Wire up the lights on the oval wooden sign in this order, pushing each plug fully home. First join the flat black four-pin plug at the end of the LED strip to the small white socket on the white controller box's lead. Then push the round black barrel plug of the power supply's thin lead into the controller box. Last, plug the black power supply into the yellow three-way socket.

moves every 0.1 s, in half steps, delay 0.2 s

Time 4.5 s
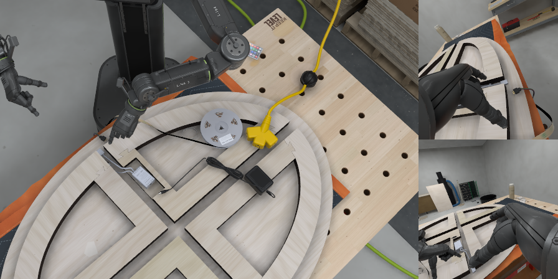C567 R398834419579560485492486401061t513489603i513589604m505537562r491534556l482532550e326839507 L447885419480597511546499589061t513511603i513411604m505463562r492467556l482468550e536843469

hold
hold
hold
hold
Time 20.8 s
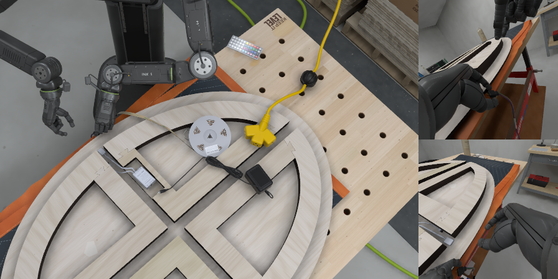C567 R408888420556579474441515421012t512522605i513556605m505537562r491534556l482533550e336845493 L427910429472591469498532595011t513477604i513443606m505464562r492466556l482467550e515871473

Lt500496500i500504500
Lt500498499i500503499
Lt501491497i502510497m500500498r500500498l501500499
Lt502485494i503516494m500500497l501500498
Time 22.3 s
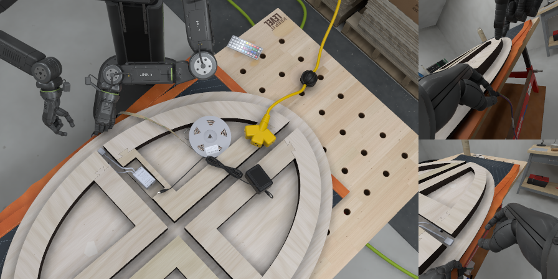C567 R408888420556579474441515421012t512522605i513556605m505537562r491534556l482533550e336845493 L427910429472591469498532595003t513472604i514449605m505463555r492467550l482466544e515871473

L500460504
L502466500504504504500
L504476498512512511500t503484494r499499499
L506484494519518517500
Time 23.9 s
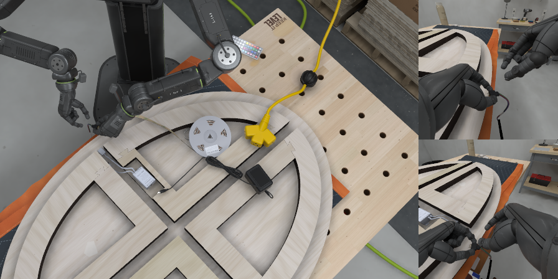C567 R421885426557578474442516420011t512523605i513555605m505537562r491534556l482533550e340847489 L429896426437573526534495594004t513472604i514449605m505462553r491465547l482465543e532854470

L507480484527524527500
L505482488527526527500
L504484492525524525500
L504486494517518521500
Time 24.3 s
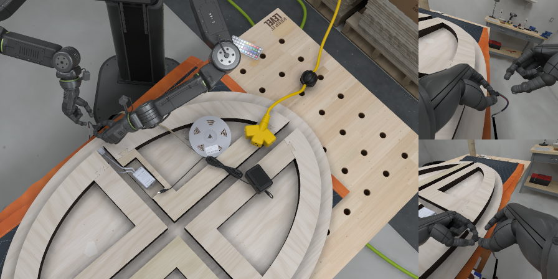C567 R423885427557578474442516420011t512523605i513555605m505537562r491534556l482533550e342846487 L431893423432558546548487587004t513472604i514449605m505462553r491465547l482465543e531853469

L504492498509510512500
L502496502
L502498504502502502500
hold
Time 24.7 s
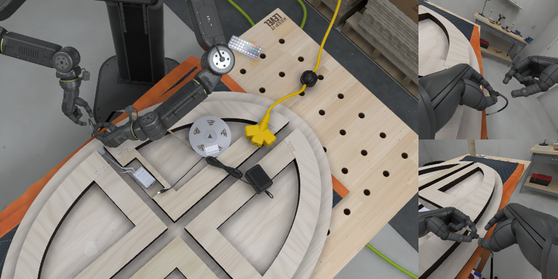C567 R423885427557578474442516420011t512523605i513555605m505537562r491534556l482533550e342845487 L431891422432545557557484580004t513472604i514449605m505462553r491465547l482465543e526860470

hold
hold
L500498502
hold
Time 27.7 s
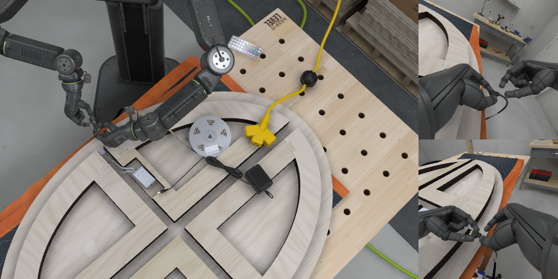C567 R425887426559576473440519423005t513527604i513552604m505536563r492534555l482533550e343848486 L431891422432544558558484580004t513472604i514449605m505462553r491465547l482465543e525860470

R510510498
Rr500500499
R504502500
hold
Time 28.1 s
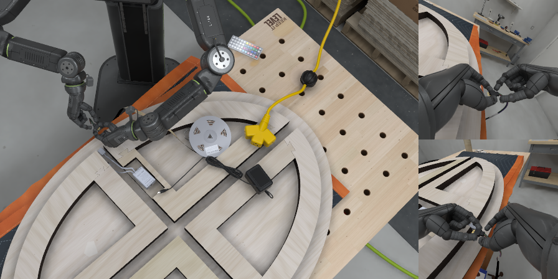C567 R426890426560575472439521424008t513525604i513554605m505536563r492534556l482533550e345849485 L431891422432544558558484580004t513472604i514449605m505462553r491465547l482465543e525860470

hold
Rt500502500i500498500
Rt500505500i500496500
hold
Rt500504500i501496500
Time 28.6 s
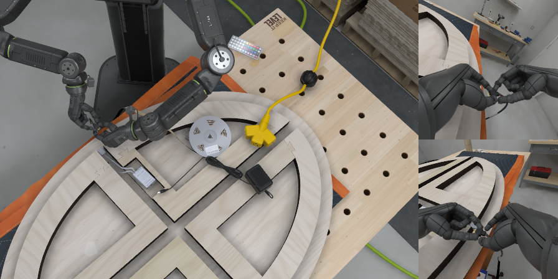C567 R427890425560575472439521424007t513525604i513553605m505536563r492534555l482533550e345850485 L431891422432544558558484580004t513472604i514449605m505462553r491465547l482465543e525860470

Rt500504500i501496500
Rt500501500i501495500
Rt501505498i501494498
Rt502519492i503482491m500500498r500500498l501500498
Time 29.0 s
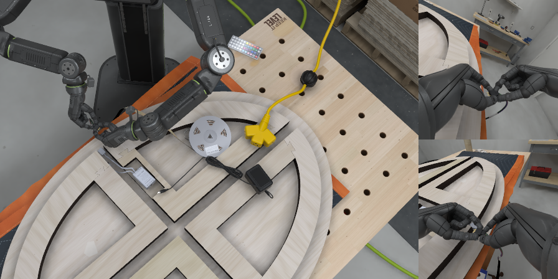C567 R427890425560575472439521424002t513529605i513550606m505536563r492534555l482533550e345850485 L431891422432544558558484580004t513472604i514449605m505462553r491465547l482465543e525860470

Rt504531484i506471483m500500497
Rt504533481i506469480r500500497
Rt503526487i505475486m500500497l501500498
Rt502518493i503482492m500500497r500500498
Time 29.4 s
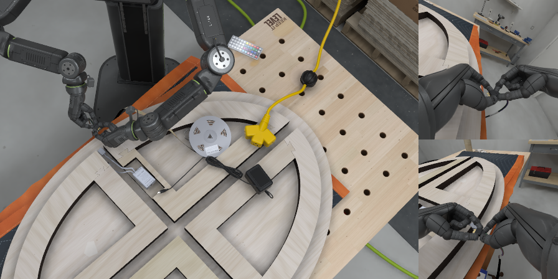C567 R427890425560575472439521424000t513531604i514547605m505537561r492534554l482533549e345850485 L431891422432544558558484580004t513472604i514449605m505462553r491465547l482465543e526860470

Rt502515494i503485494r500500498l500500498
Rm500500497r500500498l500500498
Ri501484493r500500498
Rt501519492i500480491m500500497r500500498l500500498
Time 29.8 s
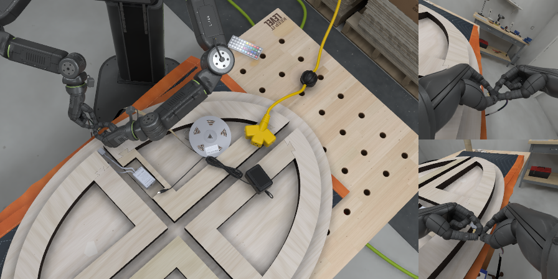C567 R427890425560575472439521424000t513531604i516548605m505537558r492534551l482533546e345850485 L431891422432544558558484580004t514472604i514449605m505462553r491465547l482465543e526860470

Rt502522490i502477488r500501498
Rt501516494i502484493m500500498r500501498l500501498
Rm500501498
Rr500501499
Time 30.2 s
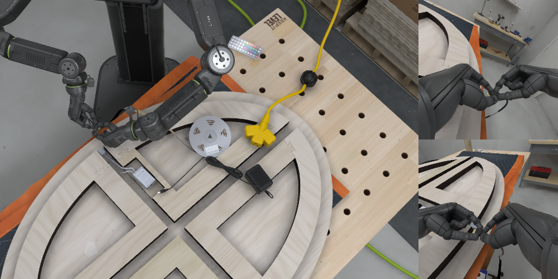C567 R427890425560575472439521424000t513531604i514548605m505537554r492534549l482533544e345850485 L431891422432544558558484580004t514472604i514449605m505462553r491465547l482465543e526860470

Rl500501499
Lt501492497i501509497
Lt501500500i500501500
Rr499501499 Lt500501500i500499500
Lt500501500i500498500
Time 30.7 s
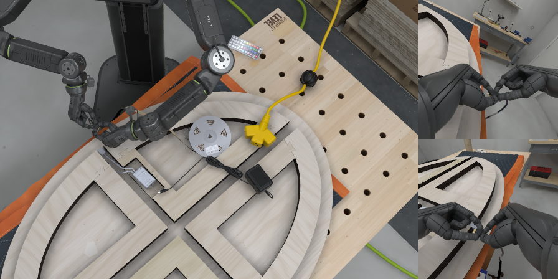C567 R427890425560575472439521424000t512531604i513548605m505538553r492535548l482535543e345850485 L431891422432544558558484580004t514472604i514449605m505462553r491465547l482465543e525860470

Lt500501500i500498500
Lt500502500i500497500
Lt500502500
hold
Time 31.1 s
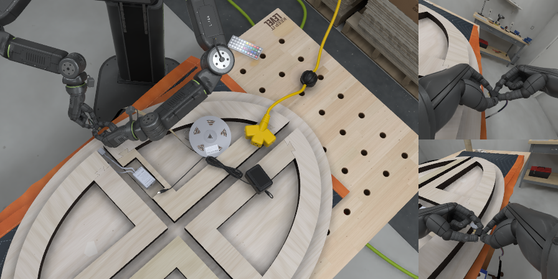C567 R427890425560575472439521424000t512531604i513548605m505538553r491536547l482535543e345850485 L431891422432544558558484580008t514475604i514447605m505462553r491465547l482465543e525860470

Lt500502500m500501504r500501503l500500501
Li499499500m500500505l500502505
Lt499501500m500500505r500501506
Lm500500505l500501502
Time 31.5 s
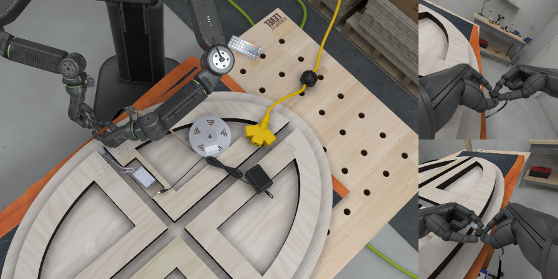C567 R427890425560575472439521424000t512531604i513548605m505538553r491536547l482535543e345850485 L431891422432544558558484580011t513477604i514444605m505463553r491465548l482465543e525860470

Lm500501504l501500501
Lm500501503r500500502l501500501
Lm500500502
Lr500500502l500500501
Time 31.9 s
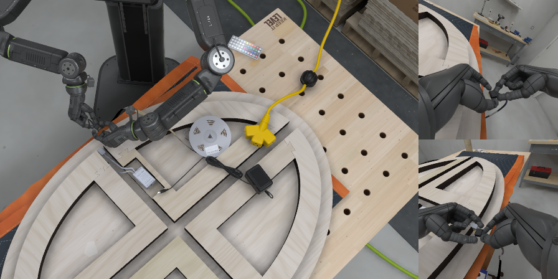C567 R427890425560575472439521424000t512531604i513548605m505538553r491536547l482535543e345850485 L431891422432544558558484580011t513478604i513443605m506464561r491466554l482467548e525860470

Ll500500502
hold
Rt504516494
hold
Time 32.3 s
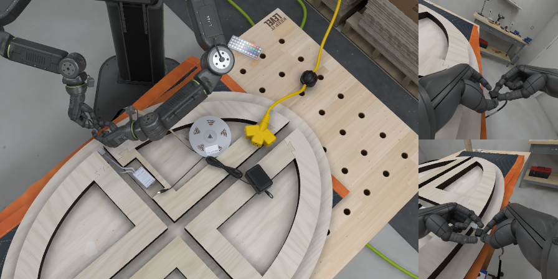C567 R427890425560575472439521424000t512531604i514548605m505538553r491536547l482535543e345850485 L431891422432544558558484580012t513478604i513443605m506463562r491466556l482467550e525860470

L498498502
hold
hold
hold
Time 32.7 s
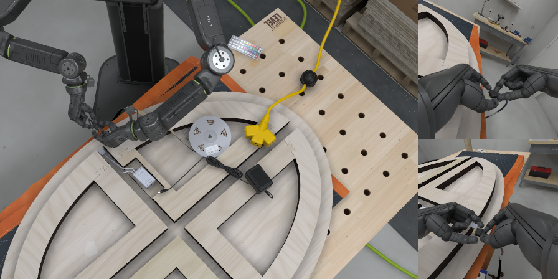C567 R427890425560575472439521424000t513531604i514548605m505538553r491536547l482535543e345850485 L431891422432544558558484580012t513478604i513443605m506463562r491466556l482467550e525860470

L512488493
L525478483
L535472474
L537474472t500503500i500497500e504478492
L533480476498492492500t500509500i500492500e514470493
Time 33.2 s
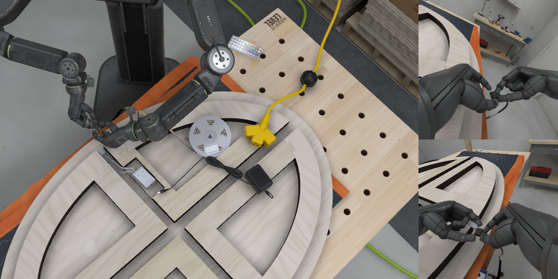C567 R427890425560575472439521424000t513531604i514548605m505538553r491536547l482535543e345850485 L432889421432544558558484580012t513478604i513443605m506463562r491466556l482467550e526859470

R500498504 L523486483499484482500t500514500i500487500
R494498510 L519490489499474474500t500517500i500483500
R487498517 L519490489499470468500t500518500i500482500
R481500521 L521490487498468466500t500514500i500486500
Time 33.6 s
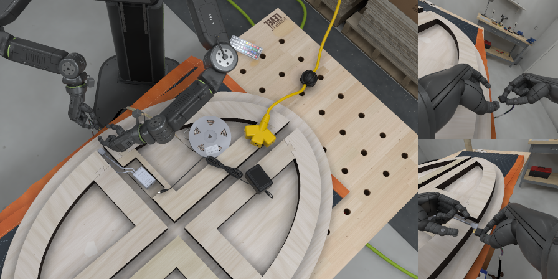C567 R427890425560575472439521424000t513531604i514548605m505538553r491536547l482535543e345850485 L438886416432546557556483581019t512483604i513438605m506463562r491466556l482467550e528855469

R481500525 L523490483498468464500
R481500525 L525490481498468464500
R481498523 L525490479498466464500
R487498515 L525490481498466464500
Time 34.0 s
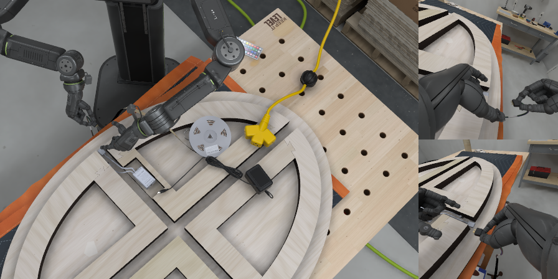C567 R424890428560575472439521424000t513531604i514548605m505538553r491536547l482535543e343849487 L441885413433561543535474590051t512503604i513416606m506463562r491466556l482467550e533844467

R494498510 L525490481500466464500
L525490481500466464500
L525492479500466462500
L525492479498466462500
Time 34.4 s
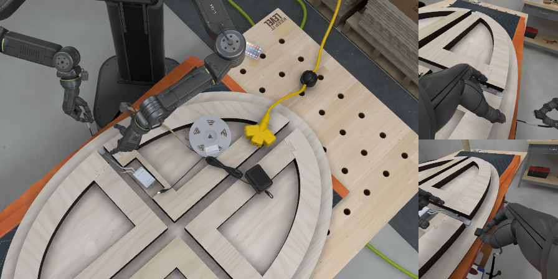C567 R422890431560575472439521424000t513531604i514548605m505538553r491536547l482535543e340849490 L445885410439572532514470594052t512504604i513416606m506463562r491466556l482467550e533833465

L523492479498468462500e461458484
L523492479498468464500e457460484
L523492479498468464500
L523492479500466464500
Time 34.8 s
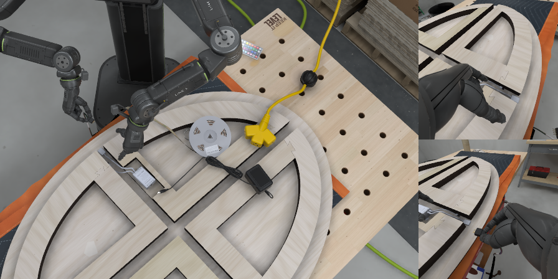C567 R422890431560575472439521424000t513531604i514548605m505538553r491536547l482535543e340849490 L450884405452586519486470594052t512504604i513416606m506463562r491466556l482467550e529826463

L521492481500466464500
L521494481500466462500
L519494481500466462500e425472486
L517496485500466462500e416464490
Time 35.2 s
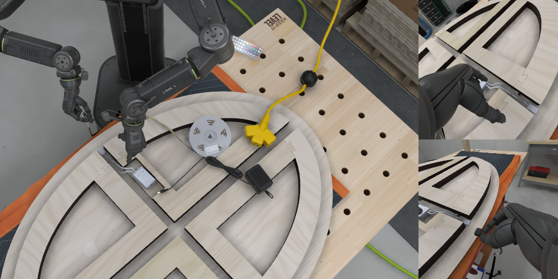C567 R422890431560575472439521424000t513531604i514548605m505538553r491536547l482535543e340849490 L454883401466593512465475591052t512504604i513416606m506463562r491466556l482467550e521820461

L513496489500468464500e408460494
L512496491498468464500e406476494
L513500489498468464500e406492498
L529512471499474472500e426516497
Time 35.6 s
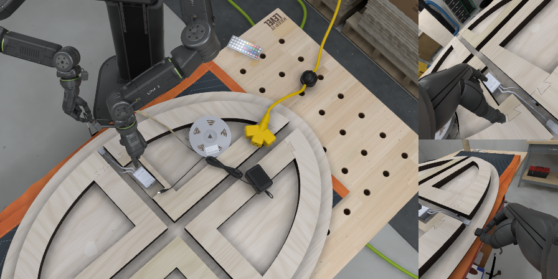C567 R422890431560575472439521424000t513531604i514548605m505538553r491536547l482535543e340849490 L458883397487599506442487580052t512504604i513416606m506463562r491466556l482467550e509814459

L546528454501482480500
L555546446
L550554452
L535542470
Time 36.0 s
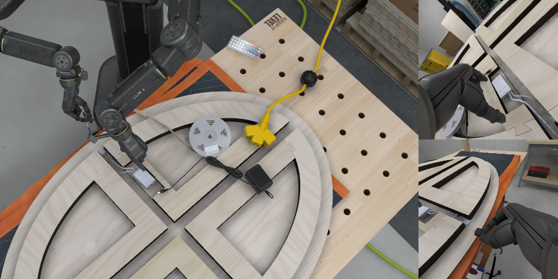C567 R421890431560575472439521424000t513531604i514548605m505538553r491536547l482535543e340849490 L463884392503600505429498570052t512504604i513416606m506463562r491466556l482467550e496815458

hold
hold
hold
hold
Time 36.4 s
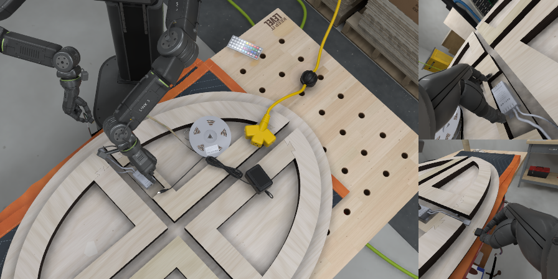C567 R422890431560575472439521424000t513531604i514548605m505538553r491536547l482535543e340849490 L469891386505600506427499569052t512504604i513416606m506463562r491466556l482467550e494822458

hold
hold
hold
Lt500501500i501499500m499500504
Lt500503500i503497500m499496520
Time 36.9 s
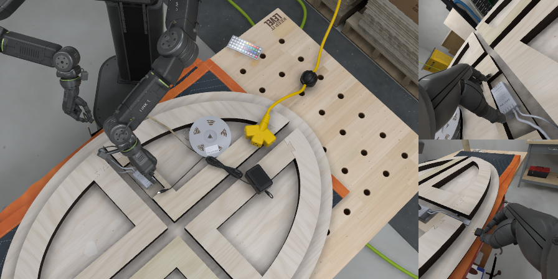C567 R422890431560575472439521424000t513531604i514548605m505538553r491536547l482535543e340849490 L469892385505600505428500569052t512504604i513416606m506463562r491466556l482467550e494823458

Lt500505499i506495499m499476537
Lt500505499i506495499m499456537
Lm500457523
Lm502468506
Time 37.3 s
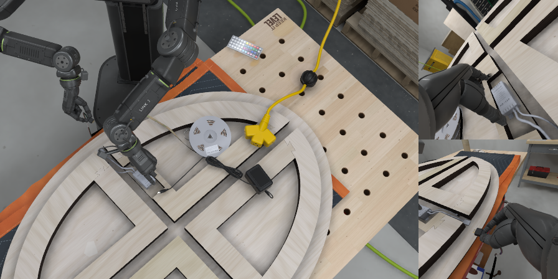C567 R422890431560575472439521424000t513531604i514548605m505538553r491536547l482535543e340849490 L469892385505600505428500569062t512508604i517414605m503453592r491466556l482467550e494822458

Lm502484500
hold
L502502502t500498501i500503501m500503500
L504514502t500495501i500505501m500505500
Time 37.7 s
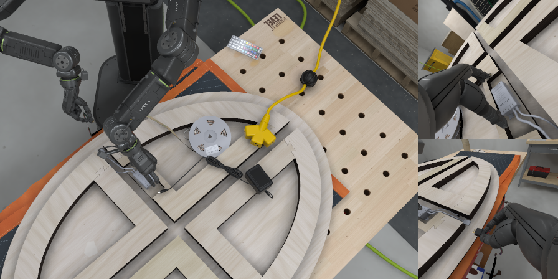C567 R422890431560575472439521424000t513531604i514548605m505538553r491536547l482535543e340849490 L469892385505600505428500569081t512510603i520411604m505412605r491466556l482467550e494823458

L504528502t500496501
L504534502t500496501
L504534502t501491502i500504501m500504500r500500498l500500498
L504528502t500501500i500501500m500501500r500500499l501500500
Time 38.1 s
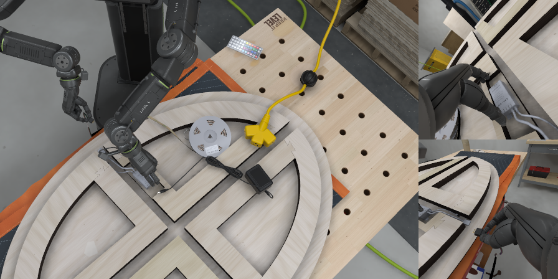C567 R422890431560575472439521424000t513531604i514548605m505538553r491536547l482535543e340849490 L470895385505600506428500569078t512507604i520416605m505416605r491466556l482467550e494824457

L502524502t500496501i500503500m500504500l500500499
L502520502t500503499i500498499m500498500r500500501l500500501
L502518504
L502512504
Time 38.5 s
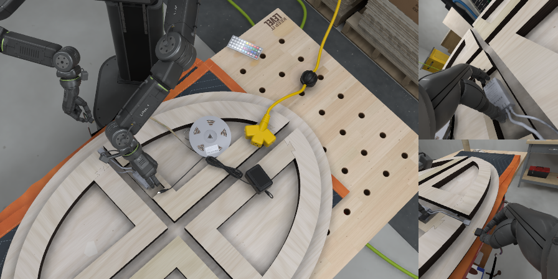C567 R422890431560575472439521424000t513531604i514548605m505538553r491536547l482535543e340849490 L470900385505600506428500569071t512503605i520419606m505419605r491466555l482467549e493828458

hold
hold
hold
Lt500497500i500504500m500503500
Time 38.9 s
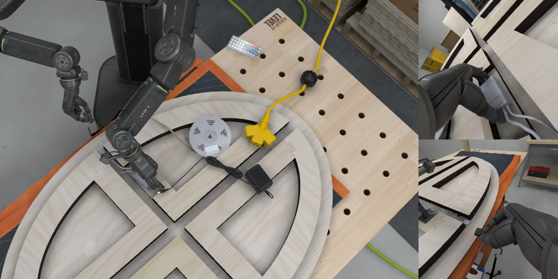C567 R422890431560575472439521424000t513531604i514548605m505538553r491536547l482535543e340849490 L470902385505600506428500569076t513505604i520416605m505416605r491466556l482467550e492830458

Lt500495500i500506500m500505500
Lt500495500i500506500m500505500
Lt500495500i500506500m500505500
Lt500495500i500506500m500505500
Lt500499500i500501500m500505500
Lm500505500
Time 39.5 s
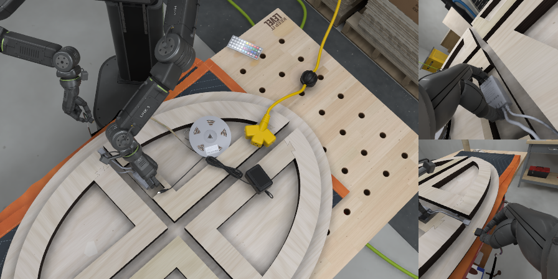C567 R422890431560575472439521424000t513531604i514548605m505538553r491536547l482535543e340849490 L470902385505600505428500569066t513500604i520423605m505421605r491466556l482467550e492830458

Lt500492501i500504501m500502500r500500499
Lt500483500i500508500m500505499r500500498l501500498
Lt501477499i500511500m500507499r500500497
Lt501479499m500509499
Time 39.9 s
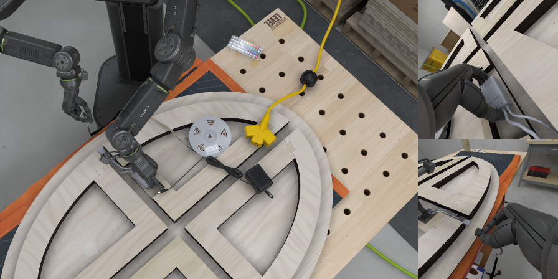C567 R422890431560575472439521424000t513531604i514548605m505538553r491536547l482535543e340849490 L470902385505600505428500569063t513500604i520424605m505425605r491466556l482467550e492830458

Li499511500r500500498l501500498
Lr500500498
Lr500500498l501500498
hold
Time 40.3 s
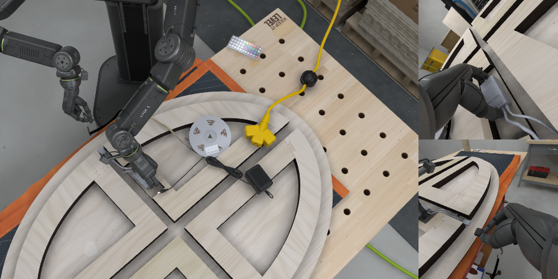C567 R422890431560575472439521424000t513531604i514548605m505538553r491536547l482535543e340849490 L470902385505600505428500569061t513498605i520425605m506424605r491466553l482467548e492830458

Rt502517494 Lr500500498l500500498
hold
hold
Lr500499498l500499498
L504498504
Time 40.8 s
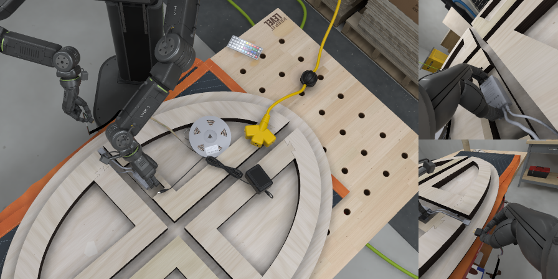C567 R422890431560575472439521424000t513531604i514548605m505538553r491536547l482535543e340849490 L470902385505600505428500569061t513498605i520425605m506424605r492467550l482467545e492830458

hold
hold
Lr500499499l500499499
hold
L502498502
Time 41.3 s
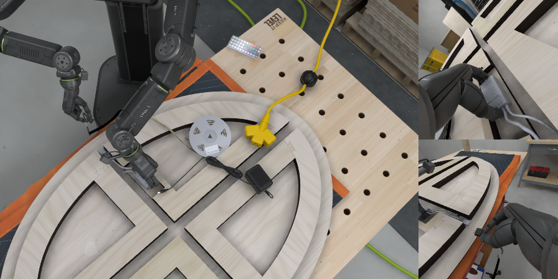C567 R422890431560575472439521424000t513531604i514548605m505538553r491536547l482535543e340849490 L470902385505600505428500569061t513498605i520425605m506424605r492466548l482466543e493830458

hold
L502492502
L502480504
L504464502
L506448500500500502500
L508434498502500502500e508462500
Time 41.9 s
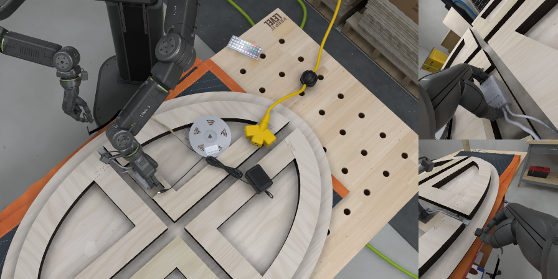C567 R422890431560575472439521424000t513531604i514548605m505538553r491536547l482535543e340849490 L470900385505600505428500569061t513498605i520425605m506424605r492465547l482465542e493829458

L508424496504500504500e506458500
L510418494506500504500
L508420494506500504500
L508436496504500504500
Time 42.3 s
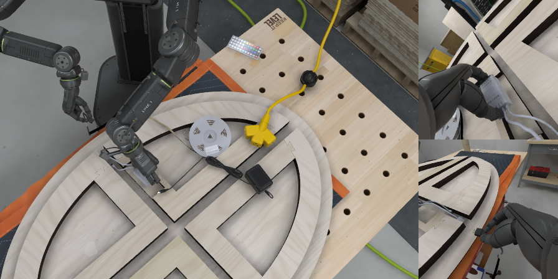C567 R422890431560575472439521424000t512531604i514548605m505538553r491536547l482535543e340849490 L471890384503600507428498569061t513498605i520425605m506424605r492465547l482465542e495823458

hold
L504482502
hold
hold
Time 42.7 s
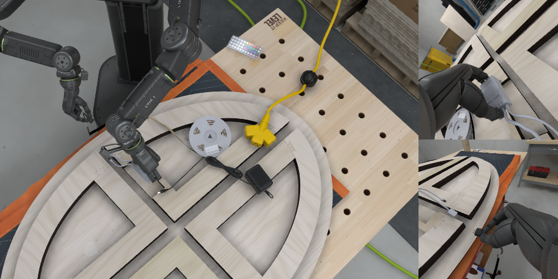C567 R422890431560575472439521424000t513531604i514548605m505538553r491536547l482535543e340849490 L472880383501600509428495569061t513498605i520425605m506424605r492465547l482465542e497817458

Lt502480499r500499499
hold
hold
hold
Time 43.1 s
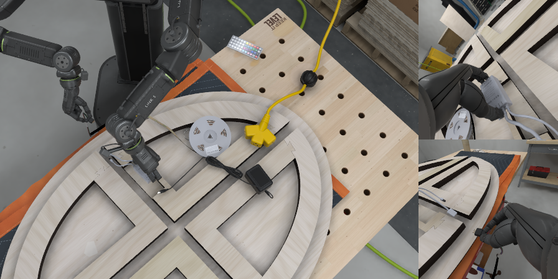C567 R422890431560575472439521424000t512531604i514548605m505538553r491536547l482535543e340849490 L472880383501600509428495569061t513498605i520425605m506424605r492464547l482465542e497817458

hold
hold
hold
hold
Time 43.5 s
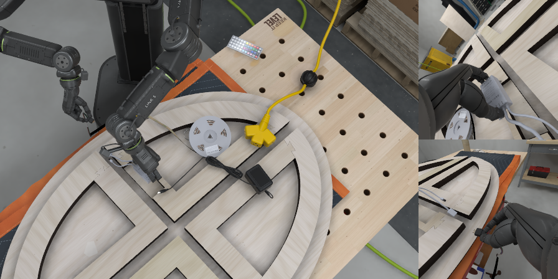C567 R422890431560575472439521424000t513531604i514548605m505538553r491536547l482535543e340849490 L472880383501600509428495569061t513498605i520424605m506424605r492464547l482465542e497817458

L494500510500510500500
L483500515500518500500
L475502523500528500500
L471504525500534500500
L473514523498532500500
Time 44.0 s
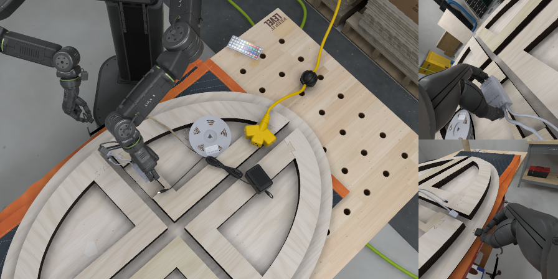C567 R422890431560575472439521424000t512531604i514548605m505538553r491536547l482535543e340849490 L470880384502600509432495573061t513498605i520424605m506424605r492464547l482465542e498816458

L481526515498524500500
L492540508496514498500e494516498
L498550502e484526495
L502556498496502496500
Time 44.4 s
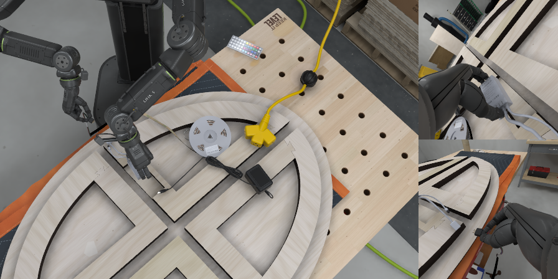C567 R422890431560575472439521424000t512531604i514548605m505538553r491536547l482535543e340849490 L466883387504600507445496584061t513498605i520424605m506424605r492464547l482465542e501815458

L502554496496500498500
L504548498496500498500
L502538500496500498500
L502532502e494532500
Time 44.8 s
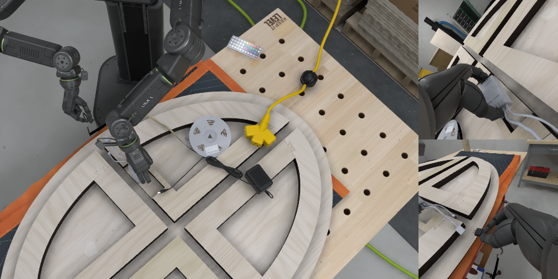C567 R422890431560575472439521424000t512531604i514548605m505538553r491536547l482535543e340849490 L466892386506600505447499585061t513498605i520424605m506424605r492464547l482465542e499819458

L504528502e496534498
L504528502e496532498
L504526502t500481499e494528500
L502520502
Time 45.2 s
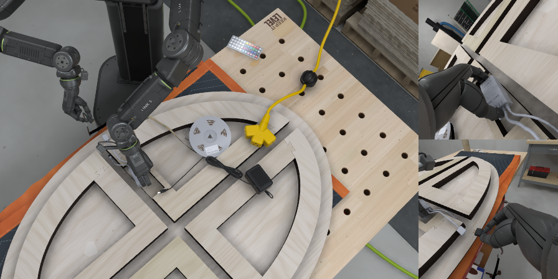C567 R422890431560575472439521424000t512531604i514548605m505538553r491536547l482535543e340849490 L466898386507600504447500585061t513498605i520424605m506424605r492464547l482465542e498824457

hold
hold
hold
hold
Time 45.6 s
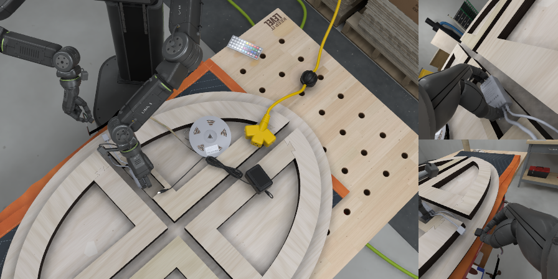C567 R422890431560575472439521424000t512531604i514548605m505538553r491536547l482535543e340849490 L466901386507600504447500585061t513498604i520425605m506424605r492464547l482465542e498827457

Rt503517493i502485494
Lt500487500i500507500m500506500
Lt500497500i500502500m500501500
Lt500501500i500499500m500499500
